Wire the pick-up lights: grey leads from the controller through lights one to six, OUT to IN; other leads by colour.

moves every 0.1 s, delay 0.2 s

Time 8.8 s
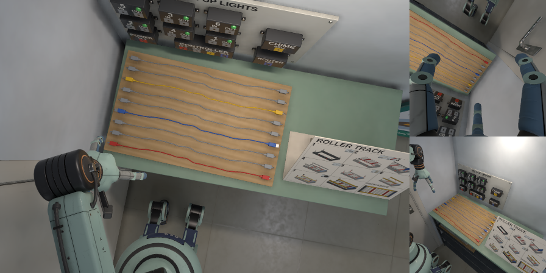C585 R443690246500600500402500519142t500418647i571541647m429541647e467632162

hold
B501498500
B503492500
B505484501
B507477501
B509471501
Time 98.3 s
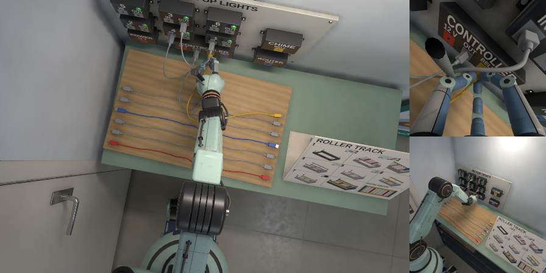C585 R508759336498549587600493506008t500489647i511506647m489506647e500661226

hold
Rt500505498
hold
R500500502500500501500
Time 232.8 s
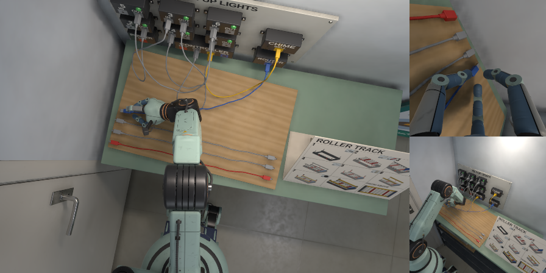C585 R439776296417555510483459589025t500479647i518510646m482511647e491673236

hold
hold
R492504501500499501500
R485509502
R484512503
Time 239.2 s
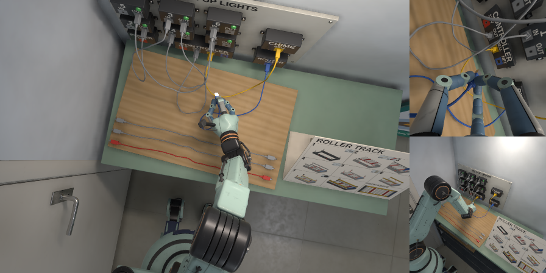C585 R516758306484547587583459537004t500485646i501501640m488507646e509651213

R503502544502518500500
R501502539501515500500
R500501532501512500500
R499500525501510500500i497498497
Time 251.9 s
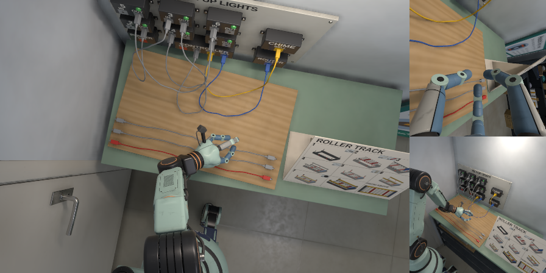C585 R528755265578552535560456433026t500479646i518511647m482511646e486643205

R523512468500519501500
R523514470500518501500
R524516473500518500500
R524519476500518500500
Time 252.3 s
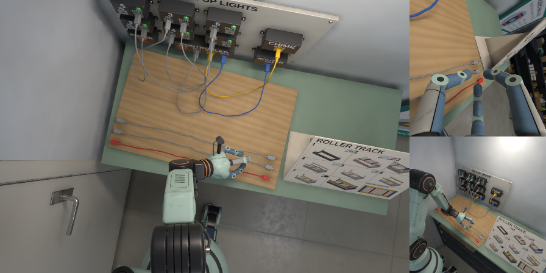C585 R539760250584553513540457419026t500479646i518511647m482511646e489646208

R523521480500518501500
R521521485500516501500
R518520489500513501500
R515517492500511500500
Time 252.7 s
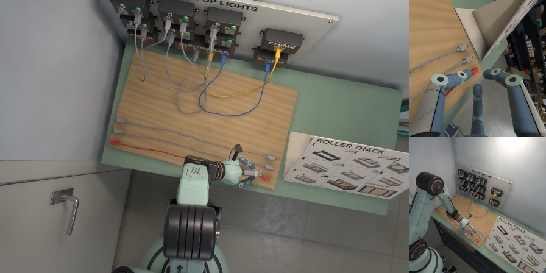C585 R549769239584554491518457411026t500479646i518511647m482511646e494651216

R511513495501508500500
R505508498501504500500
R501503499500501500500
R500500500
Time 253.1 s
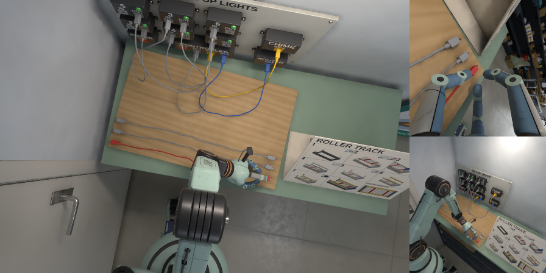C585 R555776236582554479505458409026t500479646i518511647m482511646e499658223

hold
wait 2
R507503498
R515507496
R516511495
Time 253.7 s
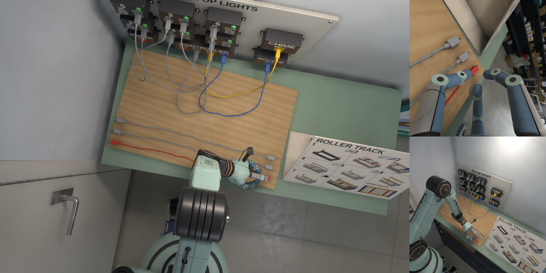C585 R555776236581554479505458409026t500479646i518511647m482511646e500658223

R513511496500500501500
R507509498
R503508499
R501505500
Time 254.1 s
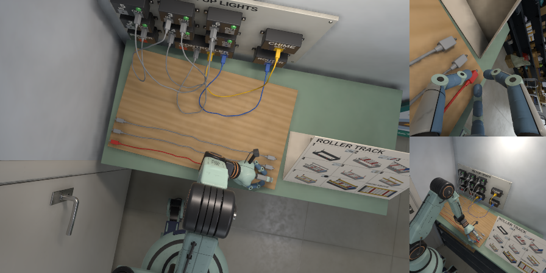C585 R561780234581555479505458409026t500479646i518511647m482511646e504661225

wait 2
Rt500498501
hold
Rm499499501
Rt500497502
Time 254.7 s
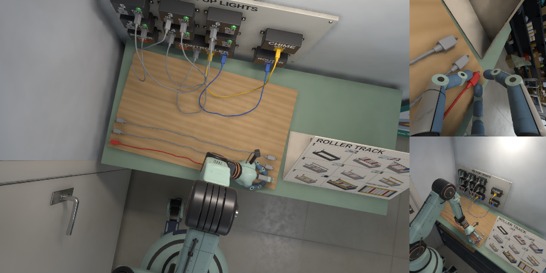C585 R562782234581555479505458409024t500480646i518511647m482511646e505663226

Rm499498501
hold
Rt500496501m498498500
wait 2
Rt500496502
Rt500496502
Rt500502501i496497500m503497500
Rt500504500m504497500
Rt500505500i496497500
Rt500505500i495497500m505497500
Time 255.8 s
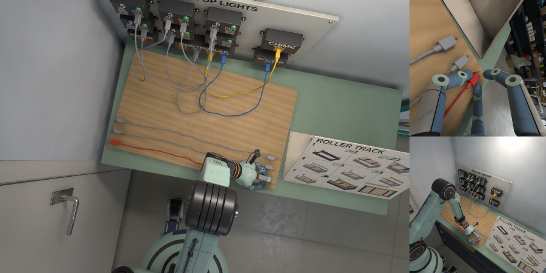C585 R562782234581555479505458409024t500480647i517510647m483510647e505663226

Rt500503499i495497498m505497498
Rt500509495i488493493m513492492
Rt500514491i483490487m519488486
Rt500511494i490494493m513490491
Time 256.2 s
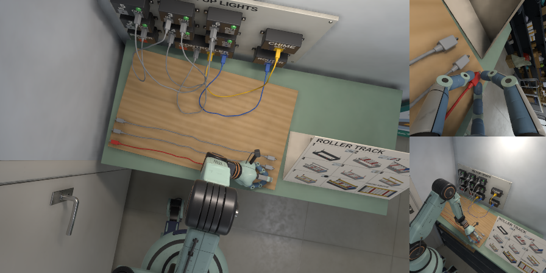C585 R562782234581555479505458409014t500484647i512507647m486509647e505663226

R500499500t500505497i501501500m505491496
R497494501t500507497i501501501m507490495
R493488503t500509496i498500500m509488493
R488482507500498500500t500510495i496499498
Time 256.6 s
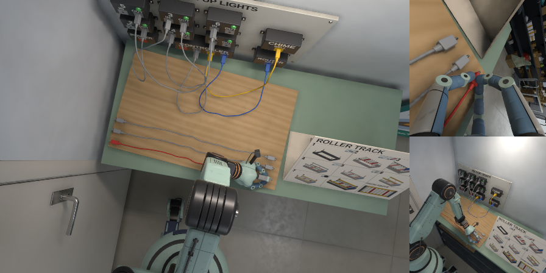C585 R562782234581555479505458409005t500486645i504502641m490509645e505663226

R484478512499496499500i496498498m509487493
R478477520498492499500
R473477528497488499500
R470476534497485499500
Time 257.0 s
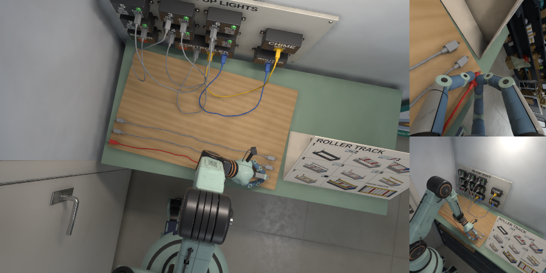C585 R558776236581555481507458410006t500485646i504503641m489509645e501657222

R470476535497485499500t500511494m510486491
R470476536497485498500t500510495i498499499m509486492
R469476536497485498500
R468478535497484498500t500511495i497499499m510485492
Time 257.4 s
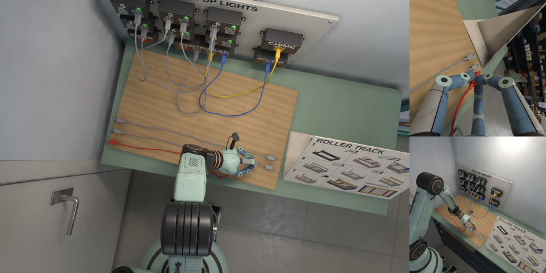C585 R545764251585553496525453415005t500485645i503502641m489508646e492652217

R466480535498484498500i499499499m509486492
R463485532498484498500i498499498m510485491
R459489531497483497500i499500500m509486492
R456494528497482497500
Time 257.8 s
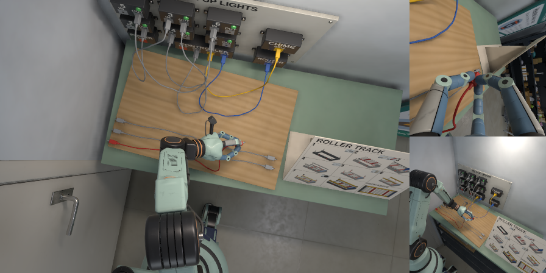C585 R530754267585550514542449425005t500485646i503502641m488508646e485649213

R454499524498483497500t500512494i499499500m510485491
R452505521498483497500t500514493i497498498m512483490
R451509518498484498500t500512493i499499499m510484491
R451511516499484498500t500514493i497498498m512483490
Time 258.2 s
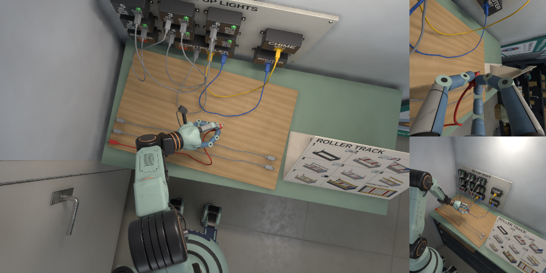C585 R511751280582547533557444440005t500485646i503502641m488508646e478649213

R451513516499484497500t500516492i496497497m514482488
R454513519498483497500t500516491i495497497m515482487
R461511525498483497500
R475508536499483497500t500517491i496498498m515481487
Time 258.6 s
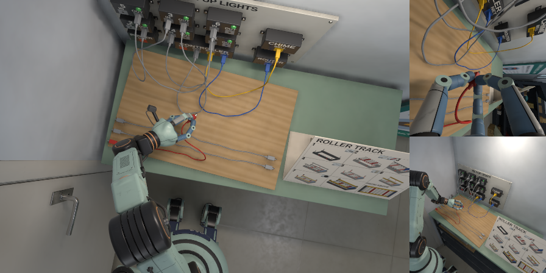C585 R489756288573545551567440457005t500485646i502501641m488507646e468654216

R491505545500482496500
R503502550500483496500
R510500552500484497500
R512500553500484497500t500516491i498498498m515481486
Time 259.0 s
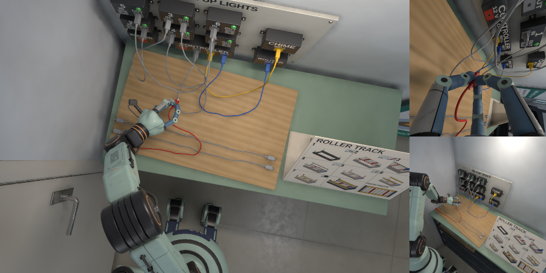C585 R477759303561542567572435476004t500485646i502501640m488507646e465659221

R512499551500484497500t500516492i492495494m520489487
R510499547500485497500
R508499540500487497500
R506499531500490498500
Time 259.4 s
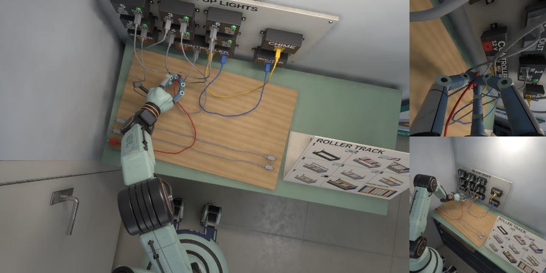C585 R480760326546540579572431493004t500485646i502501640m488507646e471664228

R505499524501493499500
R503499513
Rt500511495i497497498m513490492
hold
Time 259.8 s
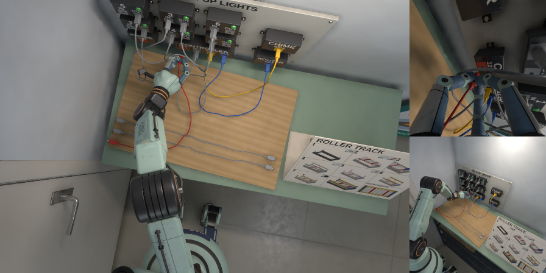C585 R482760341535539585570429504004t500486645i502502641m489509646e476669232

hold
R501500500m514489492
hold
R501500500
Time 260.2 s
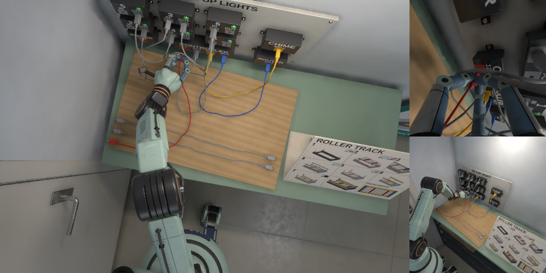C585 R482759342534539586570429504004t500486646i502502641m489509646e476669233

hold
hold
hold
R501500501499499500500
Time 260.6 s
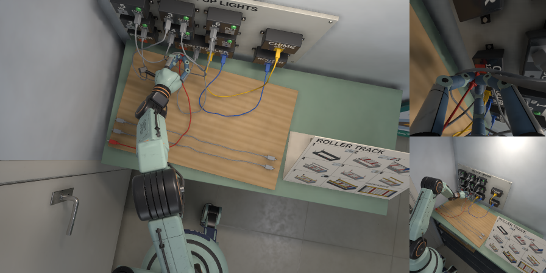C585 R482759342534539586570429504004t500486646i502502641m489509646e476669233

R502500503498499500500
R502499504498500501500
R501500505
R501499504499500500500
R500500503
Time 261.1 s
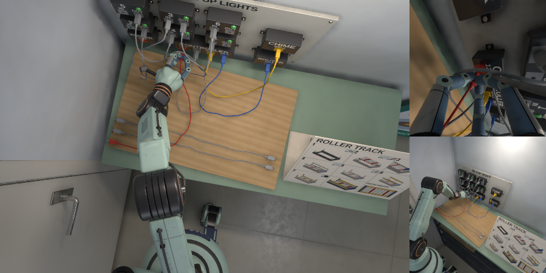C585 R483760343533541585570429506004t500486646i502502641m490509646e477669233

R500500503
R500500503
hold
Rt500514494i494496496m516488490
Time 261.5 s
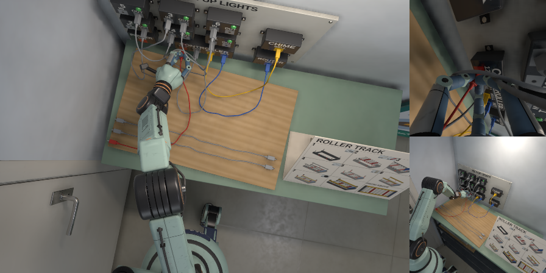C585 R483759344533541585570429507004t500486646i502502641m490509646e477670233

Rt500515492i492495494m518487487
Rt500517491i490494493m520485486
R501500502
R501501503501500500500
R501501505
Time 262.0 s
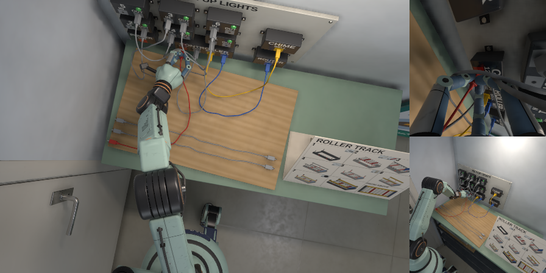C585 R483759344533541585570429507004t500486646i502502641m490509646e477670233

R502501506
R502502507
R502502508
R503503509
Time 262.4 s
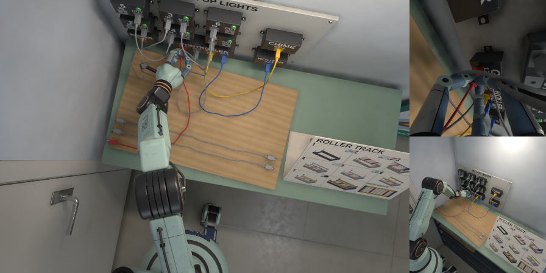C585 R483759345533541585570429506003t500487646i501502640m490509646e477670234

R503503509
R503503509
hold
Rt500512494i496496497m515484488
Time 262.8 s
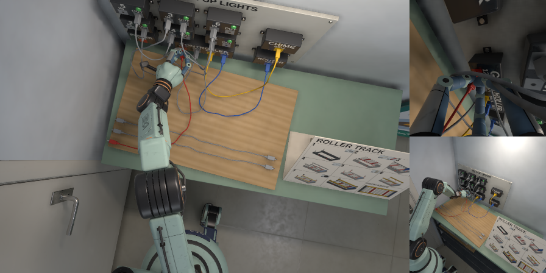C585 R484759346534541585570429506001t500489645i498500638m493511645e477671234

Rt500509496i499499500m510487492
Rt500506498i504501503m505490495
Rt500499500i509504506m499494499
Rt500502499i506503505m502492498
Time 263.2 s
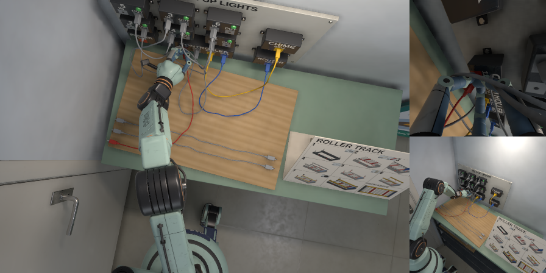C585 R484760348533541585570429506001t500489645i497499638m495510645e477672235

hold
Rt500500501i512507507m497498501
Ri512507507m497498501
hold
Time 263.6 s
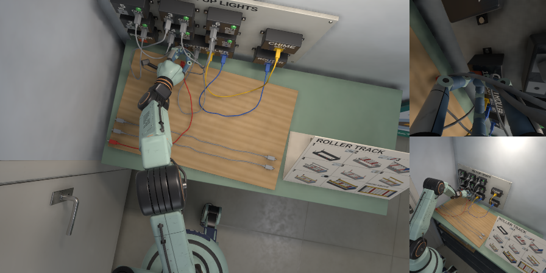C585 R484760348533541585570429506001t500487646i499499639m493509646e477672235

Rm498498500
hold
Ri503502502
R500500500t500498500i506503502m497501500
R499500494t500492500i513507502m492504500
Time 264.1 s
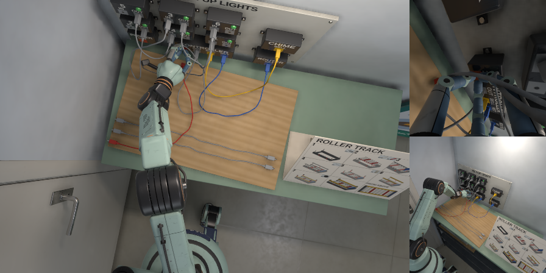C585 R484760348533541585570429506007t500487647i508505645m490507647e477672235

R497498485t500492500i514508502
R495496474i508505500
R493496466i501501500
R493494459
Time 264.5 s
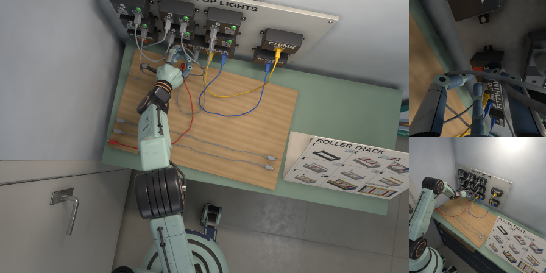C585 R483759343533541585570429506024t500480647i519511647m483509646e477670233

R493492453i498499500
R492490450
R492489449
R493489453
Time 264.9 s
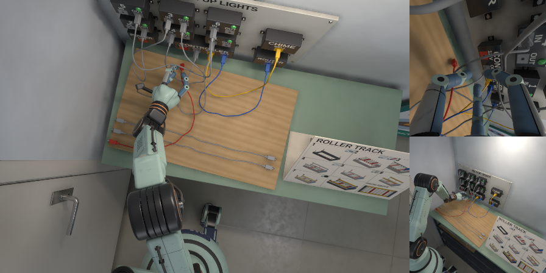C585 R480756324533541585570429506026t500479647i519511647m482510646e476660225

R495490458
R496492466
R497494474
R498497485
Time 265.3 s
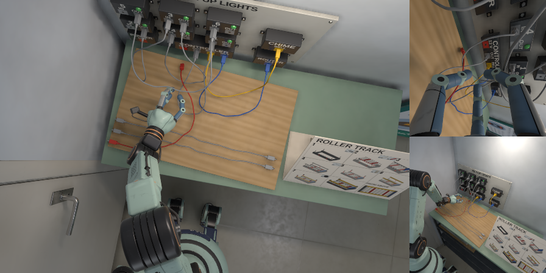C585 R477751305533540585570429507026t500479647i518511647m482510646e475650214

hold
R500500500
hold
hold
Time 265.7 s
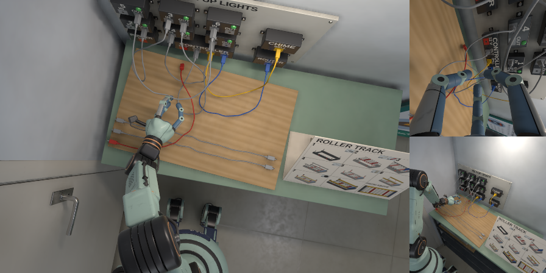C585 R476750299533540585570429506026t500479647i518511647m482510646e475647209

R502502496501497501500
R505505490502494503500
R510508487502490505500
R513510487502487506500
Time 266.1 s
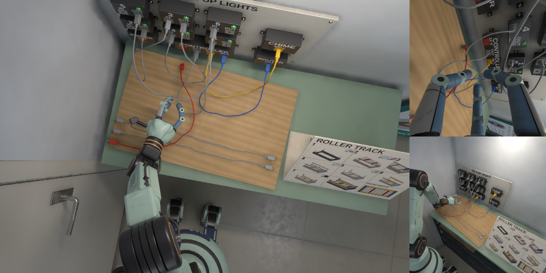C585 R477750298530540587571430508026t500479647i518511647m482510646e476647209

R515512489502485508500
R516512493502484508500
R518513498501483508500
R519513504501483509500
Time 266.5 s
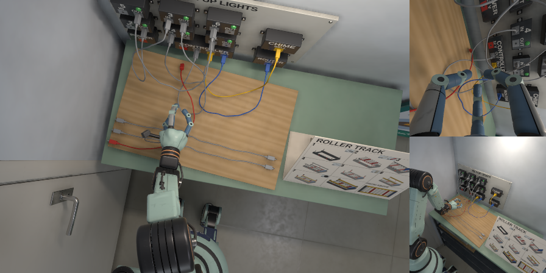C585 R482755293508539592575437520026t500479647i518511647m482510646e483647210

R519513509500483509500
R519514512499483508500
R516516516499485507500
R511519522499489505500
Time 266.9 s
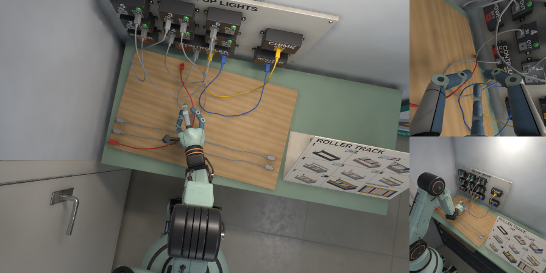C585 R489761295480538590576448539026t500479647i518511647m482510646e497651216

R503519525499494503500
R495518526
R493514521500499500500
R495509515
